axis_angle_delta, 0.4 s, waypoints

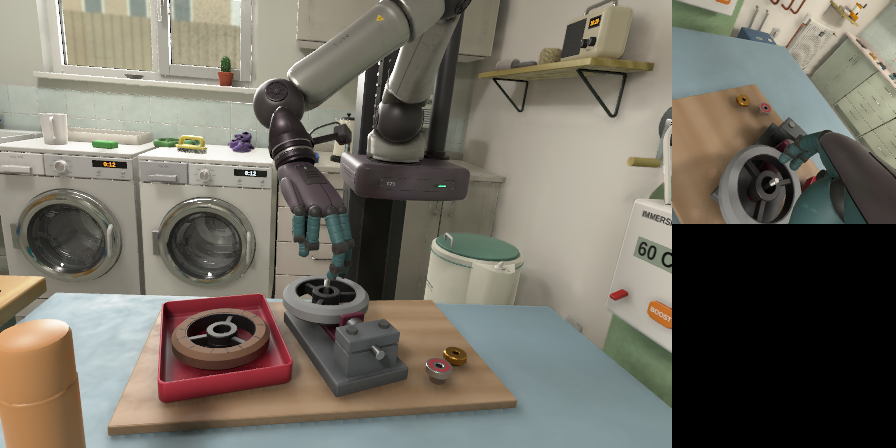R 518 -237 113, 1 1 -100, 91 42 1, 76, tips 16 1 124, 24 92 125, 6 92 125, -10 41 66, -22 39 59. Camera 1079 -318 330, -95 17 -28, 16 99 7

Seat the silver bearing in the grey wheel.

position: 4.8 4.4 1.2; rotation: -0.50 0.86 0.09 0.5; gripper: 4.5; thumb: -0.1 1.6 0.0; index: 0.0 -1.4 0.0; middle: 0.0 -1.6 0.0; ring: 0.0 0.0 -0.1; little: 0.0 0.0 0.0
